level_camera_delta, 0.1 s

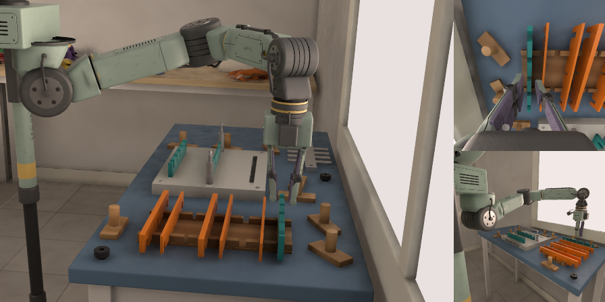R 117 373 993, 0 100 0, -100 0 8, 22. Base. Camera 468, 1 29 96, 100 -4 0

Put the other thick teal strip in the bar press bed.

R500514500 B500500500
